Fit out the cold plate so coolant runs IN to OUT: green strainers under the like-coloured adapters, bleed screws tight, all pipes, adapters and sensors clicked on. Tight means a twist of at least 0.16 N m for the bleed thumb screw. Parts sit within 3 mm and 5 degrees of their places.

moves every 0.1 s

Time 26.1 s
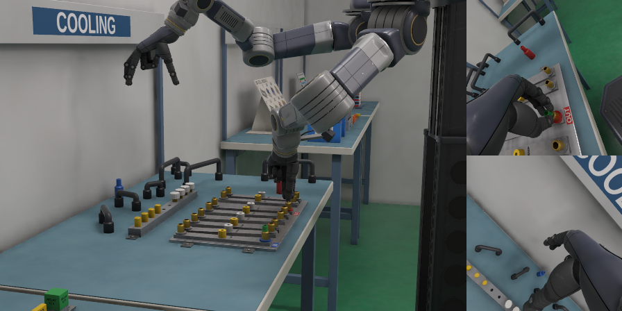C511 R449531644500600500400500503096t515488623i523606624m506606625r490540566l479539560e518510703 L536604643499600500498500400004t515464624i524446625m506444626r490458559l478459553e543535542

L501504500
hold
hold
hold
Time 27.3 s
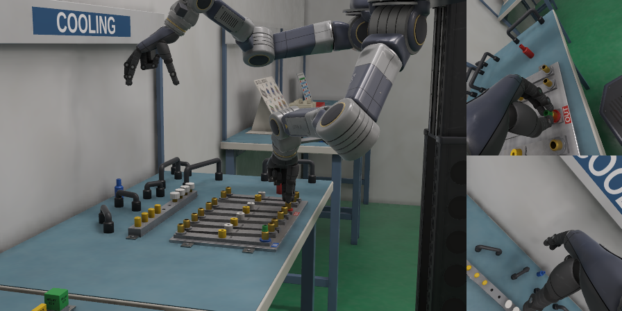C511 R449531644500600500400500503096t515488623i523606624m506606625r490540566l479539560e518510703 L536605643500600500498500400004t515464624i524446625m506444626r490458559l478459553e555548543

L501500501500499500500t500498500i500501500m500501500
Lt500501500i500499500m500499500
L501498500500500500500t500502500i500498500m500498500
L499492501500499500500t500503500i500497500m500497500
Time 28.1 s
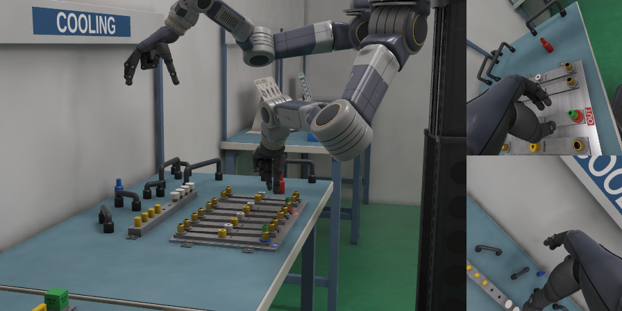C511 R449531644500600500400500503096t515488623i523606624m506606625r490540566l479539560e518510703 L527599645500600500512500401026t514474625i524434625m506433626r490458560l478459555e552548546

L456495512500482500500r500500502l501502503
L456497512500481501500r500500502l501501503
L456497512500481501500
L455499511500482501500r500500502e482500521
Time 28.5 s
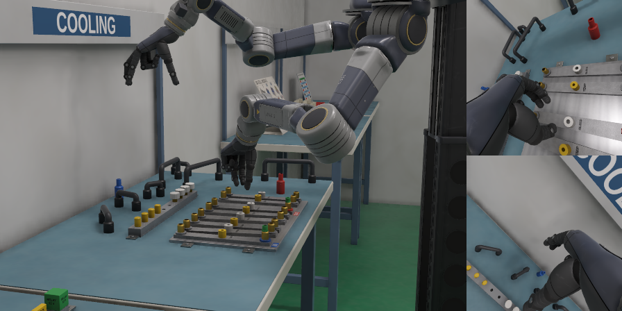C511 R449531644500600500400500503096t515488623i523606624m506606625r490540566l479539560e518510703 L504597651500600500542500409035t514478625i524428625m506428626r490458564l479461559e547551555

L455500511500482501500t501500500r500501501e480497522
L455500512500482501500r500501501e481497523
L455501512500482501500r500501501e481496525
L455502512500482501500e481494527
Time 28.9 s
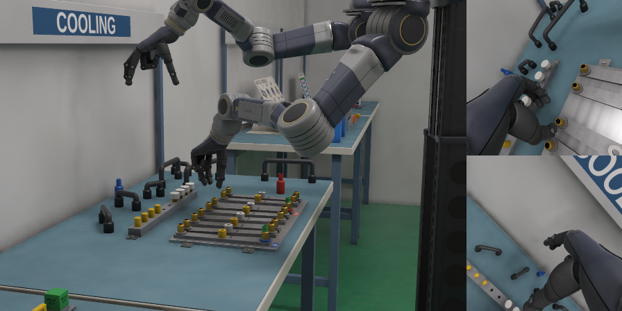C511 R449531644500600500400500503096t515488623i523606624m506606625r490540566l479539560e518510703 L487598655501600500562499422035t515478625i524428625m506428626r490459565l479461559e538550565

L455502512500482501500r500501501e481493528
L456503511500482501500e482491530
L458504510500483501500e483490530
L467503508500487502500e487491525
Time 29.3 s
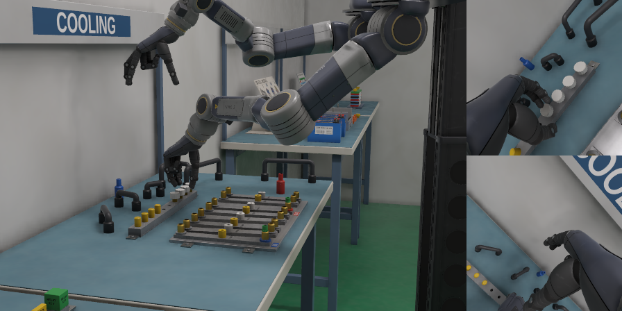C511 R449531644500600500400500503096t515488623i523606624m506606625r490540566l479539560e518510703 L465600660501600500582499443035t515478625i524428625m506428626r490460566l479461559e530546578

L478502506500491502500e492493519
L490501503500495501500
L497500500
hold
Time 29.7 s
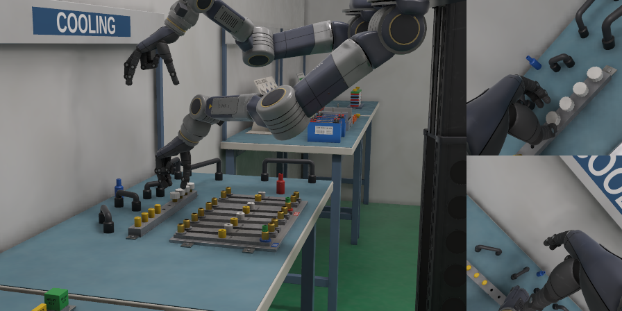C511 R449531644500600500400500503096t515488623i523606624m506606625r490540566l479539560e518510703 L461600662500600500586500449035t515478625i524428625m506428626r490460566l479461559e528544583

hold
hold
hold
L502506499
L503512498500499501500
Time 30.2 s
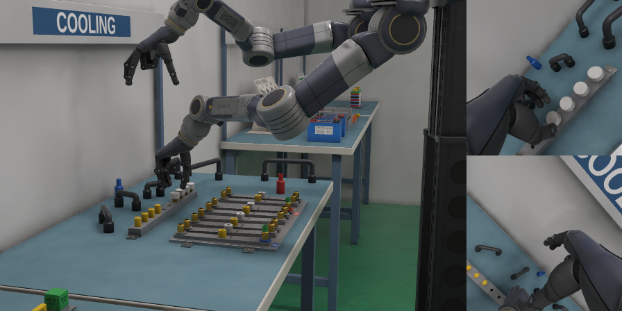C511 R449531644500600500400500503096t515488623i523606624m506606625r490540566l479539560e518510703 L461601661500600500586500448035t515478625i524428625m506428626r490460566l479461559e528544583

L503515498
L501513499500500500500
L501508500
hold
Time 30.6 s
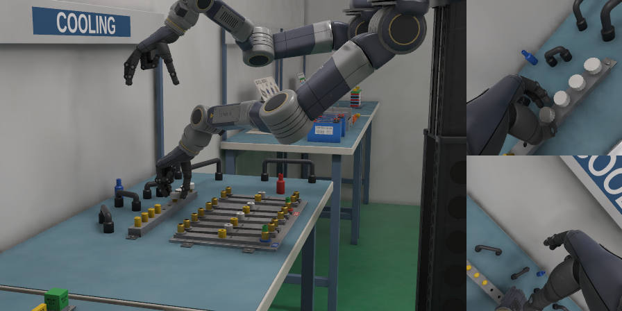C511 R449531644500600500400500503096t515488623i523606624m506606625r490540566l479539560e518510703 L461607661500600500586500449035t515478625i524428625m506428626r490460566l479461559e529546584

hold
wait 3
L501498499
hold
hold
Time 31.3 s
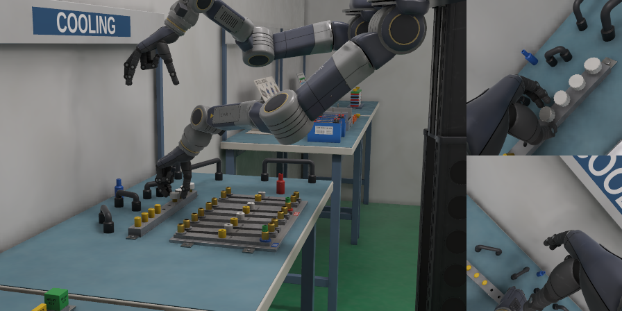C511 R449531644500600500400500503096t515488623i523606624m506606625r490540566l479539560e518510703 L461607661500600500586500449035t515478625i524428625m506428626r490460566l479461559e530546583

hold
Rt500508501i500489501m500492500 Lt500494500i500505500m500506500
Rt500512501i500485501m500488500
Rt500512501i501487500m500488500 Lt500494500i500506500m500506500
Rt500512500i501489500m500488500 Lt500495500i500506500m500506500
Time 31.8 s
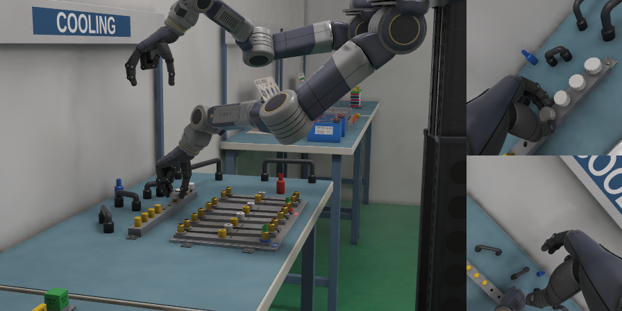C511 R449531644500600500400500503076t515500624i524590625m506594625r490540566l479539560e518510703 L461607661499600500586500449023t515472625i524434626m506434626r490460566l479461559e530546583

Rt500513500i500488500m500488500 Lt500495500i500506500m500506500
Rt500512500i500488500m500488500 Lt500500499i500506500m500501499
Rt500512500i500488500m500488500 Lt500496499i499501500m500503499
Rt500511500i500495500m500488500 Lt501487496i499504498m500507497r500500499l500500499
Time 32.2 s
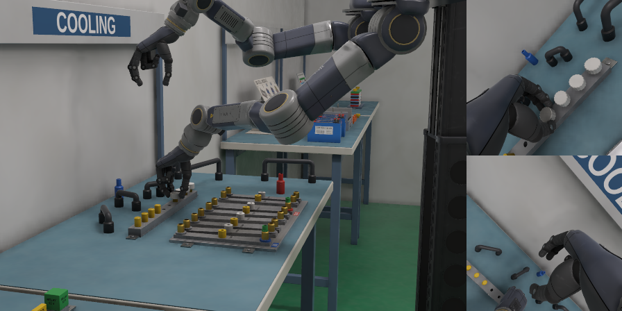C511 R449531644500600500400500503046t515515624i524575625m506578625r490540566l479539560e518510703 L461607661499600500586500449021t515473625i524438626m506436626r490460566l479461559e530546583

Rt500508500i500495500m500495500 Lt502479494i498507497m499511496r500500497l500500497
Rt500502500m500496500 Lt501481494m499510496l501500497
Rt500498500i500499500m500499500 Lt501482495i499508498r500500497
Rt500505499i500497499m500495499r500500499l500500499 Lr500500497l501499498
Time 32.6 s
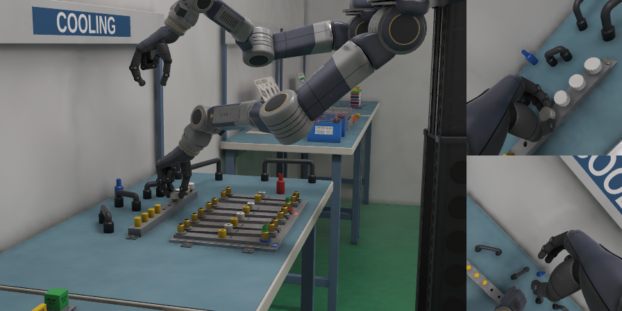C511 R449531644500600500400500503038t515519624i524572625m506573625r490541566l479539560e518510703 L461607661500600500586500449018t515471624i524438625m506436626r490460562l479461556e530546583

Rt500502500i500499500m500499500r500499500 L501496500t501483495l500500498
Rt500507499i500496500m500497499r500500499 L501491500r500500497l500500498
R503503504t500499500i500501500m500501500r499500500 L504486496500498500500i498508497l500500498
R507509511r499500500 L508483489500495500500r500499497l500499498
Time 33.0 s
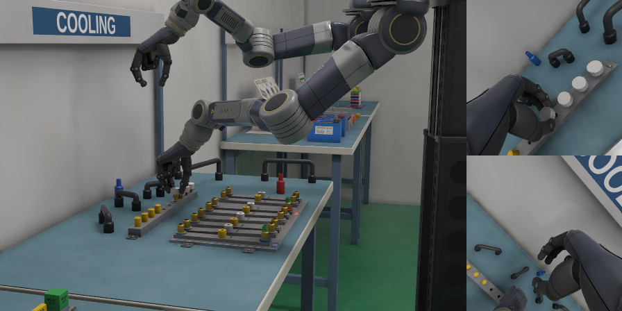C511 R449532646500600500400500503032t515524624i524570625m506571625r490540566l479539559e518510703 L462603659500600500587500451018t515471624i524438625m506436626r490460559l479460553e529546582

R510519518l500500501 L514484478500491500500e508505479
R512531525e510524529 L521486467500488500500t501482494m500510496r500499498l500499498e515510471
R514540528r501500500e514529532 L525489460500486500500r500499498e523515470
R515543528500499500500e518532530 L526492458500485500500t501479494i499510497m500511496l500499499e527516472
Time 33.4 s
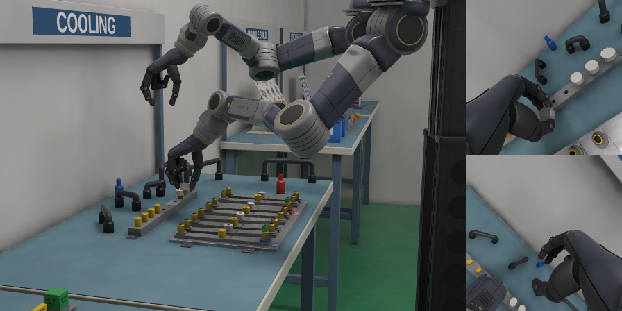C511 R454544655500600500400500503035t515522624i524572625m506572625r490540566l478539560e522521715 L469597647499600501594501465018t515470624i524438625m506436626r490459557l478459551e537551570

R514545527e521533526 L526494457500485500500t501477493i498511497m500512495r499499499
R513546526e522531523 L526496456499485499500t501476492i498511496m500513494r499498499
R512546525e524529521 L527498456499485499500
R512547524500499500500e526529518 L527499457500485499500
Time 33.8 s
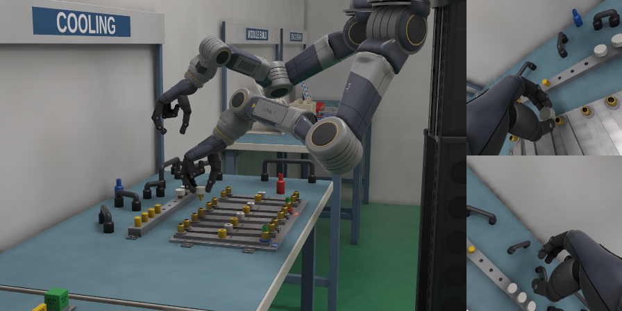C511 R460567668500600500400500502035t515522624i524572625m506572625r490540566l479539560e532535726 L482595626499600501600501491018t515470625i524438625m506436626r490457556l478458551e552558560

R511547522e527527515 L527500457500485499500
R511548521e526525512 L527502456499486499500
R510548520e526523509 L526505456499486499500
R509548518e525522506 L526507458499486499500
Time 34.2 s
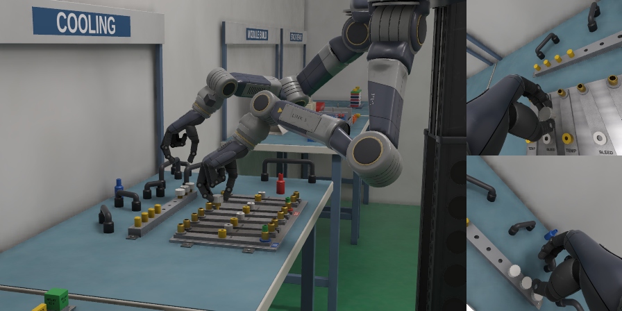C511 R464588677500600500400500502035t515522624i524572625m506572625r490540566l479539560e545546732 L492596607499600501599501513018t515470625i524438625m506436626r490457556l478458551e571564555

R508542515e521518503 L522509466499487500500
R506532510e515512500 L515512477500491500500
R503519505 L508511487500498499500
R501508502500499500500 L504506495499507499500
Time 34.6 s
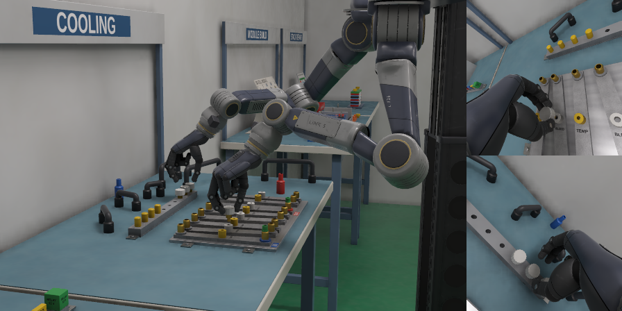C511 R466601680500600500400500501035t515522624i524572625m506572625r490540566l479539560e552552733 L498600598499600501598501521018t515470625i524438625m506436626r490457556l478458551e583565553

L502501499499509499500
R501499500 L501499500
L501499500500501500500
hold
hold
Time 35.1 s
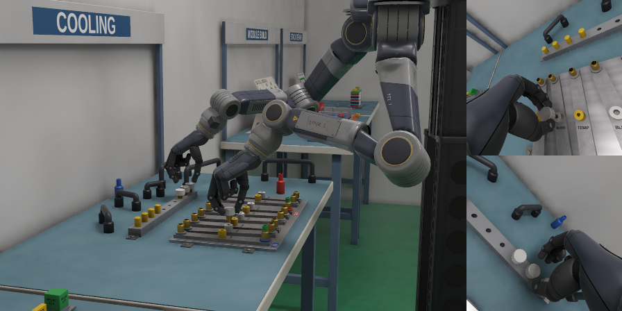C511 R466601680500600500400500501035t515522624i524572625m506572625r490540566l479539560e552552733 L498600598500600500599500515018t515470625i524438625m506436626r490457556l478458551e583563550

R501506499 L500500501
R501512498 L499501501
R502514499 L500503501
R501512500 L501503501
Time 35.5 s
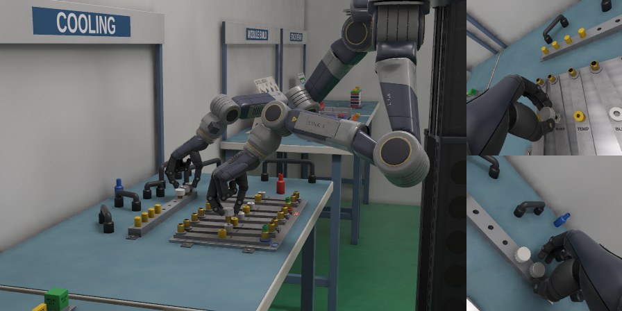C511 R466605680500600500400500501035t515522624i524572625m506572625r490540566l479539560e553554731 L497601598500600500599500515018t515470625i524438625m506436626r490457556l478458551e583563551

R501507500 L501504500
L501505500
hold
L501501500
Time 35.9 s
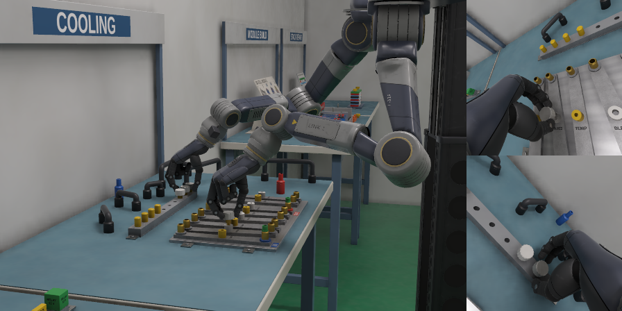C511 R466607680500600500400500501035t515522624i524572625m506572625r490540566l479539560e553554731 L497603598500600500599500515018t515470625i524438625m506436626r490457556l478458551e584564551

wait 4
R500500500
hold
R500499500
Lt502479493i499509497m500511496
R501499501500501500500 Lt502483495i499507498m500509497
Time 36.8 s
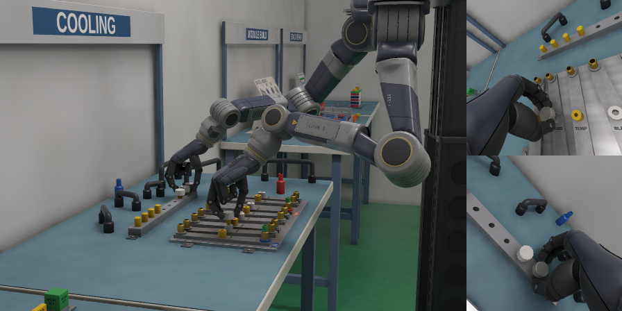C511 R466607680500600500400500501035t515522624i524572625m506572625r490540566l479539560e553554731 L497603598500600500599500515018t515471625i524438625m506436626r490457556l478458551e584564551

Rt500504500i500497500m500497500
Rm500496500 L501500500
Rt500504500i500496500m500496500
Rt500503500i500496500m500496500
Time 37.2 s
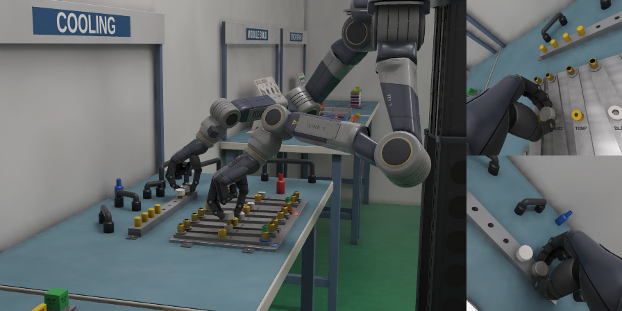C511 R466607680500600500400500502027t515526624i524568625m506568625r490540566l479539560e553554731 L497603598499600500599501515018t515471625i524438625m507436626r490457556l478458551e584564551

Rt500503500m500496500
Rt500503500i500496500m500496500
Rt500503500i500496500m500496500
Rt500498500i500501500m500496500
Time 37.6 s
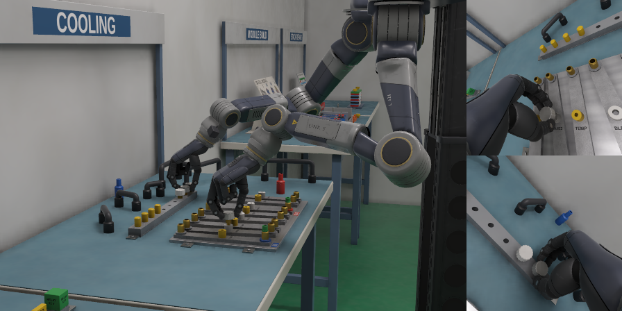C511 R466607680500600500400500502022t515527624i524565625m506563625r490540566l479539560e553554731 L497603598499600500599500515018t515471625i524438625m507436626r490457556l478458551e584564551

Rm500496500
Rt500506499i499497500m500499500l500500499
Rt501516496i499493498m500497498r500500498l501500497
Rr500500497
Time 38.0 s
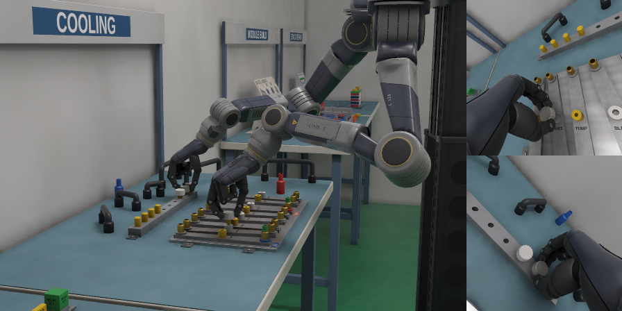C511 R466607680500600500400500502019t515529624i524564625m506562625r490540565l479539558e553554731 L497603598500600500599500515018t515471625i524438625m507436626r490457556l478458551e584564551

R501499500t501511498i499495499m500496498l501501497
R501494500t501512497i499493498m500494497r500500497l501500497
R502487499500499501500t501514496i499491498m500493497r500500497 Lt502481494i498508497m499510496
R509483494500496501500t501515496l500500498 Lt502480494i498509497
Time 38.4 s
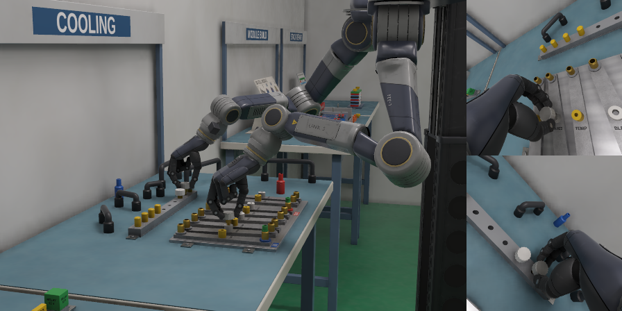C511 R466604680499600500400499500019t515529624i524564625m506562625r491540561l480539555e553554731 L497603598500600500599500515018t515471625i524438625m506436626r490457556l478458551e584564551

R518482488500493500500t501516495m500492497r500500497l500500498e502497508 Lt502479493m499511496
R530485480500490499500i498491497l500500498e507500508 Lt502482495i499508498m500509497
R539489474500487500500t502518495i498490497m499491497r499501497l500501498e512505505 Lt502480493i499509497m500510496
R543494471500486500500t502519494e514507503 Lt502482495i499508498m500509497
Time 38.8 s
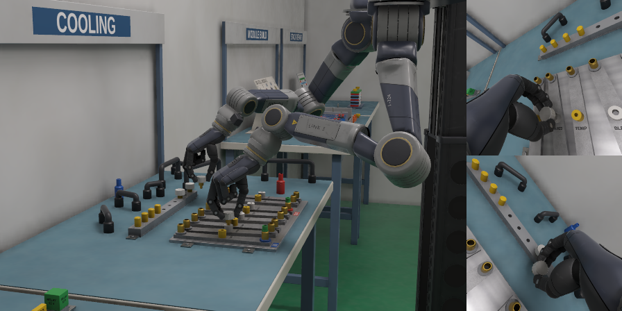C511 R480598670499600500401499484018t515529624i524564625m506562625r490540558l479540552e557555734 L497603598500600500599500515018t515470625i524438625m506436626r490457556l478458551e584564551

R544498470500487500500t502521493i498489497m499490496l500501499e513507501
R544500470500487499500t503522493r500501499l500501499
R543502470500486499500
R543504470500486500500i499488496r500501499l500501499
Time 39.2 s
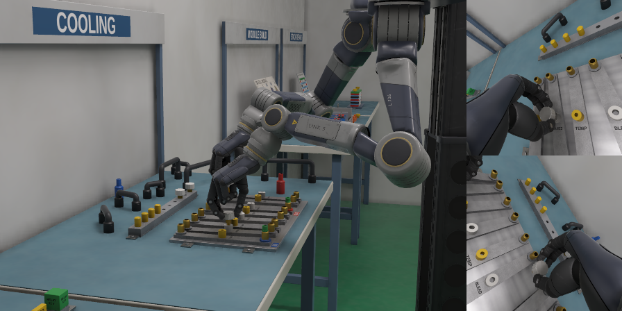C511 R499598657499600500407499464018t515530624i523564626m505562625r490541557l478541551e563558734 L497603598499600500599501515018t515471625i524438625m506436626r490457556l478458551e583564551

R541505472500487500500e507505498
R532505478500490500500 Lt502480494i498509497m500510496
R522505486500490499500r500502499 Lt501482494i498508497m500509496
R511503493500476499500
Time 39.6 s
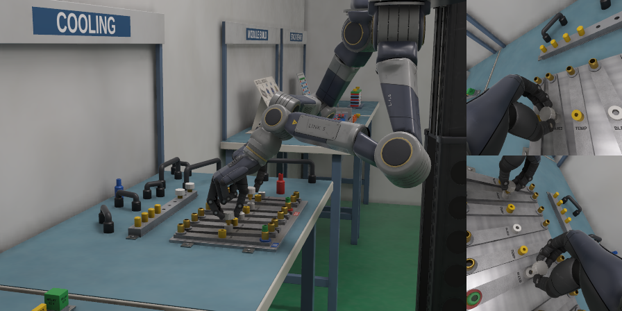C511 R512601648500600500416500446018t515530624i525564625m505562625r490543556l478542551e565560734 L497603598499600500599501515018t515471625i524438625m506436626r490457556l478458551e583564551

R504501499500460500500
R501500502500456500500 Lt501483495
R500499502500459500500
R499498500500461499500 Lt502481494
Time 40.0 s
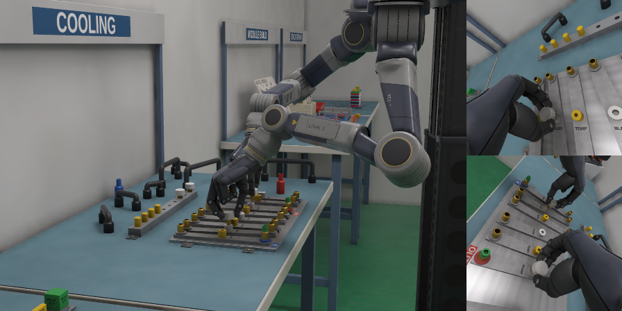C511 R512601649500600501464501407018t515530624i525564625m505562625r490543556l478542551e550541744 L497603598500600500599500515018t515471625i524438625m506436626r490457556l478458551e583564551

R498498500499462500500 Lt502479493i498509497m500511496
R498498500499463500500 Lt502482495i499508498m500509497
R499498500499462500500 Lt502481494
R500498500500455500500 Lt501482495
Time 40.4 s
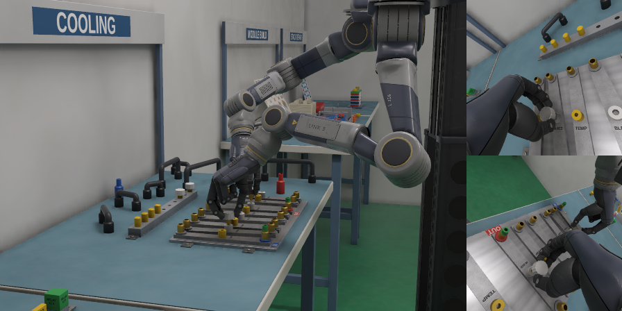C511 R511601649499600501521501402018t515530624i525564625m505562625r490543556l478542551e540532740 L497603598499600500599501515018t515471625i524438625m507436626r490457556l478458551e583564551

R501499500500449500500e473498464
R501499499500446500500
R500499499499451500500e473491457
R501499499499471499500 Lt502480493m499510496
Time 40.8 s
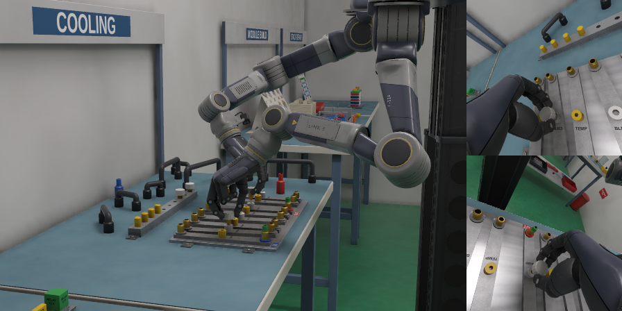C511 R511601648500600499581500442018t515530624i525564625m505562625r490543556l478542551e529530723 L497603598499600500599500515018t515471625i524438625m506436626r490457556l478458551e584564551

R501499501500490500500 Lt502477493i498510497m499511496
Lt502475491i498511496m499512495
hold
Lt501483495i498508498m500509497
hold
R501500500t501521493i497488496 Lt502481494i498508497
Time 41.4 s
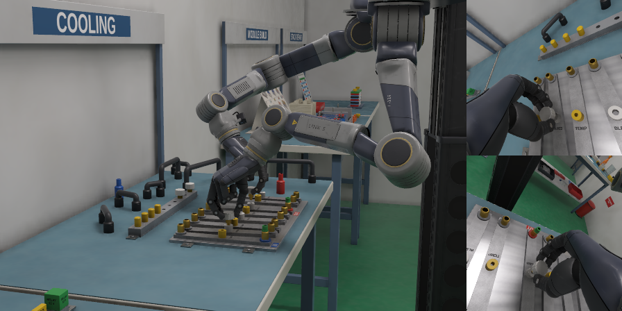C511 R511601648500600500583500445018t515530624i524564625m505562625r490543556l478542551e527529721 L497603598499600500599501515018t515471625i524438626m506436626r490457556l478458551e583564551

Lt502479493i498510496m500511496
Lt502477492i498511496m500512495
R501500500 Lt501483495i499508498m500509497
hold
Lt502481494i498509497m500510496
R501500500 Lt502478492i498510496m500511495
R501501499 Lt501480494i498509497m499510496
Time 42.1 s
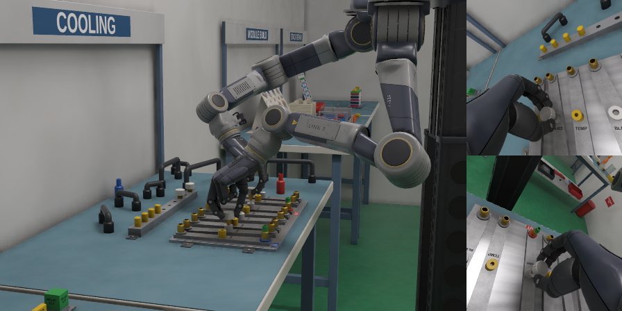C511 R511601648500600500583500445018t515530624i523564625m505562625r490543556l478542551e528530721 L497603598499600500599501515018t516471625i524438625m507436626r490457556l478458551e583564551

R501502499 Lt501482495i498508498m499509497
R501503499
R501504500 Lt502480494i498509497
R501505500 Lt502478492i498510496m500511495
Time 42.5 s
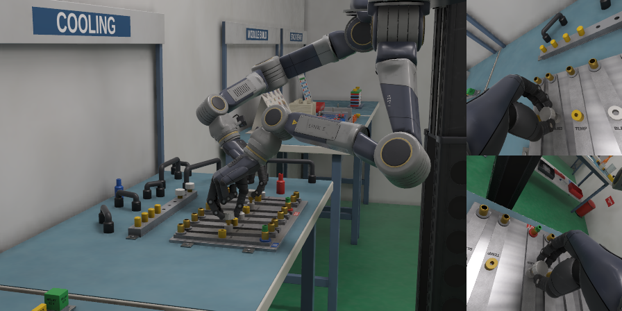C511 R511603648500600500583500444018t515530624i523564625m505562625r490543556l478542551e528530720 L497603598499600500599501515018t515471625i524438625m506436626r490457556l478458551e583564551

R501504500 Lt502476491i498511496m500512495
Lt502479493i498509497m500510496
R501500501 Lt501481494i499508497m500509496
Lt502479493i499509497m500510496
Lt501482495i499508498m500509497
R501500501500515500500t503523492i498487496m500489495 L501500500500515500500t501481494i498509497
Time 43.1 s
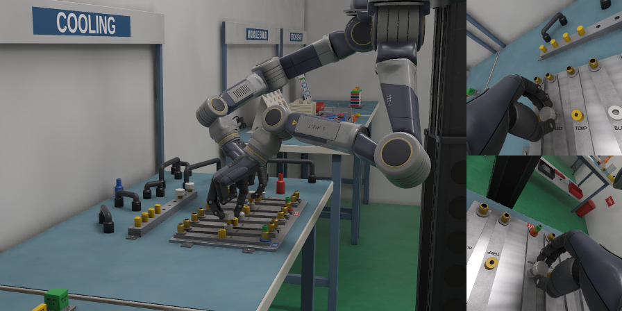C511 R511604648500600500582500442018t514530624i523564625m505562625r490543556l478542551e528531720 L497603598500600500599500512018t515471625i524438625m506436626r490457556l478458551e583564551

R501500501500537500500t503524492e519507533 L501501500499538500500t501479493m499510496
R501500501500546500500 L502501500499547500500t502477492i498511496m499511495
R502500501500543500500e523505534 L502501500500543500500t502474491i498512496m500512495
R502500501500540500500 L501500500501539500500t502474490m500513495
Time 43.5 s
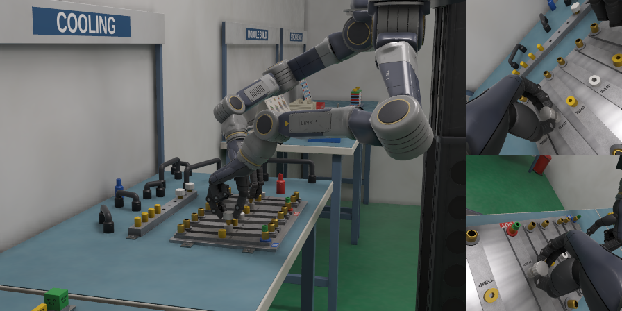C511 R511604648500600500532500405018t513530624i523564625m505562625r490543556l478542551e537534734 L498603598500600499587500450018t516470624i524438625m506436626r490457556l478458551e577545532

R501501501500537500500 L501500500500537500500
R502501501500534500500 L501500500500534500500
R502500501500532500500e516505513 L500500500500532500500e473471497
R502501500500532500500t505524491e519515509 L500500500500532500500
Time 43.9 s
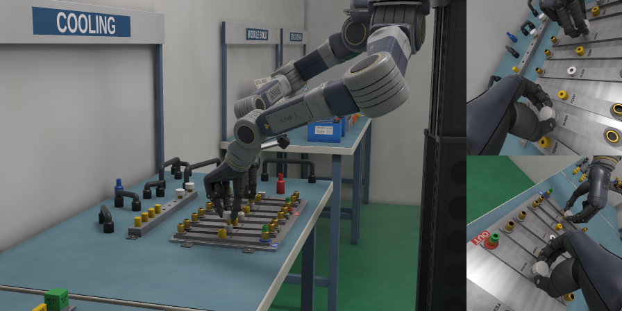C511 R511604648500600500481500402018t513530624i523564625m505562625r490543556l478542551e544534742 L498603598500600499552499414017t516470624i524438625m506437626r490457556l478458551e563525525

R502501500500534500500 L500500500500534500500e490515510
R503501500500536500500e530534498 L500500500500536500500
R503501499500538500500 L501500500500539500500
R502501499500544500500 L500500500500544500500
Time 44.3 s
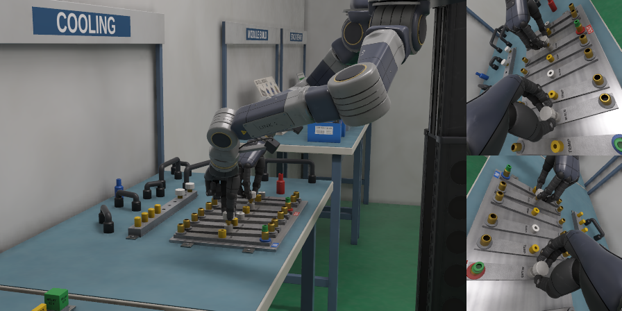C511 R511604648500600500432500426018t514530624i523564625m505562625r490543556l478542551e557548742 L498603598499600499498499400017t516470624i524438625m506437626r490457556l478458551e557530529

R502500499500549500500 L500500500500549500500
R501500498500553500500 L500500501500552500500e453493531
R500500498501554500500e525537441 L500500501500553500500t500474491i497513495
R501500499501549501500 L500500501499549500500
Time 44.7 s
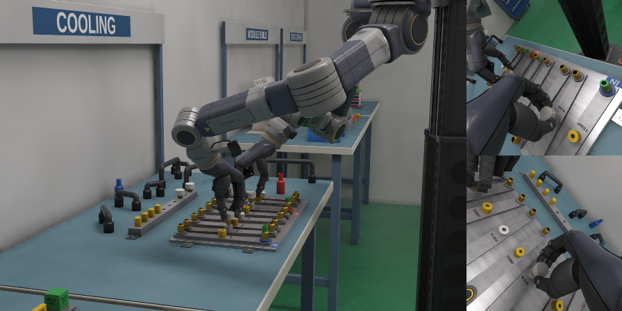C511 R511603648500600500400500495018t513529624i523562625m505561625r490543556l478542551e572568721 L498603597499600500429500429018t516470624i524438625m506437626r490457556l478458551e539528541

R502500499500543501500e496511458 L500499501499544500500
R501500499500541500500 L500500501499541500500e471488531
R500500499500543500500 L500500501499543500500e474486531
R501500499500544500500 L500500502500544500500
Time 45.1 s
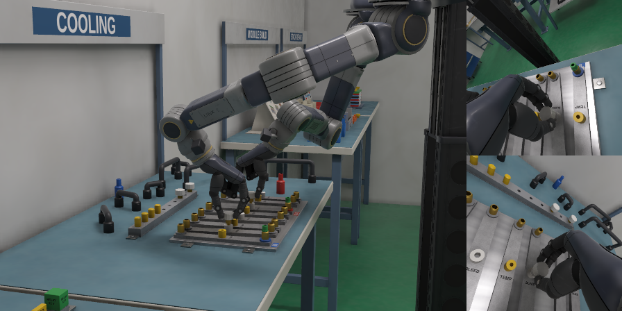C511 R511604648500600499417500556018t513529624i523562625m505561625r490543556l478542551e566570705 L497603597499600500401499486018t516470625i524438625m506437626r490457556l478458551e527523554

R501499498501531500500 L500499502500531500500
Rt507525491 L501499502500513500500e493495510
R500499499500502501500
Lt499474490
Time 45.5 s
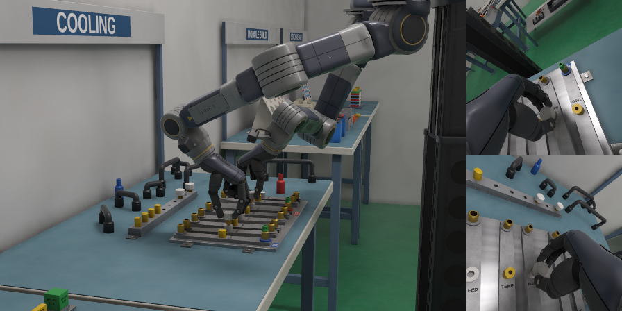C511 R511604648500600500429499571018t514529624i523563625m505562625r490543556l478542551e561569699 L497603597500600500400500505018t516470625i524438625m506437626r490457556l478458551e524521559

hold
Rt505521493i499489496m500491496 Lt499478492i498512496m500511496
Rt502509498i500495499m500496499 Lt499491498i499505499m500505499
R500500499t500499500i500501500m500501500 Lt500501500i500499500m500499500
R500500499499499500500t500498500i499502500m500502500 L501500501500499500500t500502500i500498500m500498500
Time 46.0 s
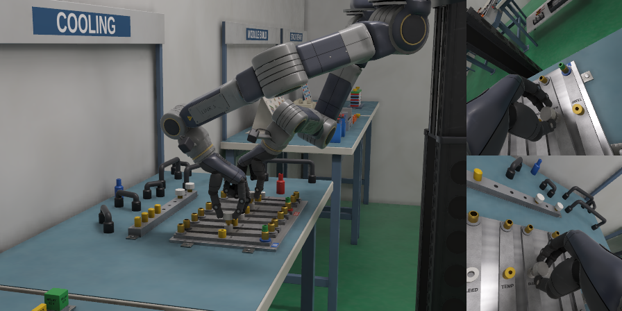C511 R511604648499600500429499570021t513528624i523564625m505563625r490543556l478542551e561569699 L497603597500600500400500505021t516472625i524436625m506435626r490457556l478458551e523521559

R500500499500497500500t500497500i499503500m500503500 L501500501500497500500t500503500i500497500m500497500
R500500500500482499500t501496500i500504500m500503500 L501500501500482500500t500503500i500496500m500496500
R501501500500463499500i500504500m500505500r500498504l500499503e526508527 L501500501500463501500t499505500i500494500m500495500r500502504l501502502e514508479
R503500500500456500500t501498500i501503500m501505500e547513522 L502499500500456501500t499503500m500497499r500501504l501503503
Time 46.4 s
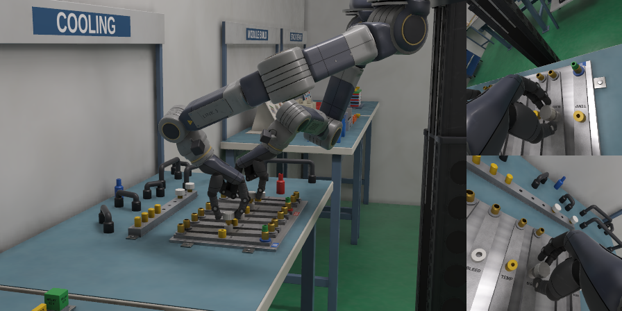C511 R511604648501600500412501548028t514524624i523568625m505567625r490543556l478541551e566570705 L497604598499600500403499476028t516475625i524432625m506431626r490458557l478459552e527523554

R503499500499459500500m501503500r500498507l501498506e562515505 L503498500500460500500i500498500r500502507l500502505
R503499501500462500500r500500504 L502499500500463500500m501500499
R502500501500464501500r500500504l500500503 L501500500501465500500r500500503l500500503
R500499500499466501500l500500502e548502467 L501500500501466500500r500500502e525506477
